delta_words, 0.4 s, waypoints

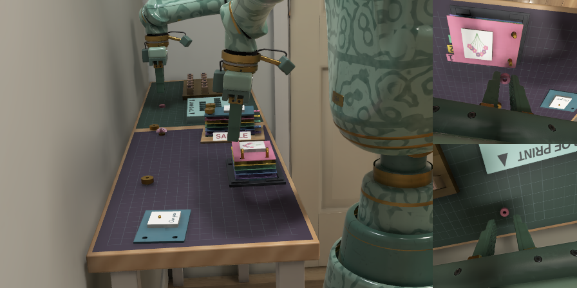R -177 347 1678, 0 100 -1, 4 -1 -100, 29. L 18 310 1057, -12 99 2, -10 1 -99, 16. Base. Camera 406, -1 30 95, 100 5 0

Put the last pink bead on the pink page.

R right 0 tipaway 0 L right 9 down 1 near 5 tipaway 0 close 5 B500500500
